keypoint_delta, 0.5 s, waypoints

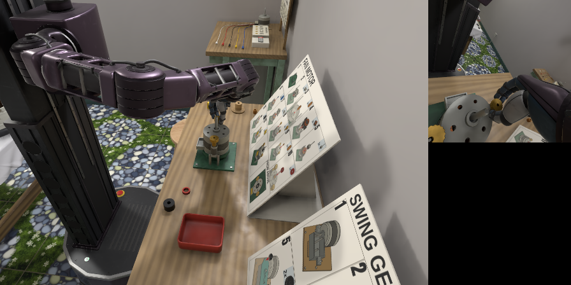R 15 466 692, 0 100 0, -46 0 89, 21, tips 13 23 105, 20 57 105, 5 57 105, -8 33 55, -18 33 50. Base. Camera 578, 0 63 78, 100 0 0

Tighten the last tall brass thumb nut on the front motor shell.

R500500500472500515528501482t503523492i499487496m500488496r500500496l502500497 B500500499
